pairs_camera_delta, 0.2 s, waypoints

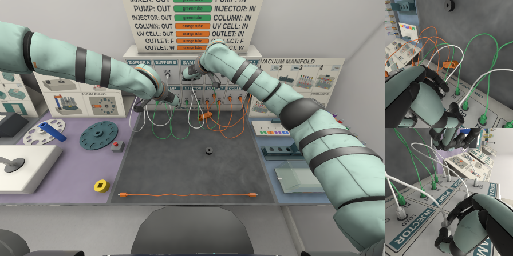R -2 -224 582, 9 -12 99, -99 7 9, 4, tips 16 25 91, 16 46 92, 5 38 52. L -101 -114 548, -30 -16 94, -91 -26 -33, 14, tips 14 -21 90, 14 -58 91, 5 -37 62. Base. Head 0 46. Camera 1391, 0 -62 -78

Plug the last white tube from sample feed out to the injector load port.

R: position x=-1 y=-1 z=+1 grip=-4 thumb thumb_x=+0 thumb_y=+6 thumb_z=-4 index index_x=+1 index_y=-7 index_z=-4 middle middle_x=+0 middle_y=+0 middle_z=+0 | L: position x=+0 y=+0 z=+0 thumb thumb_x=+0 thumb_y=+0 thumb_z=+0 index index_x=+0 index_y=+1 index_z=+0 middle middle_x=+0 middle_y=+0 middle_z=-1
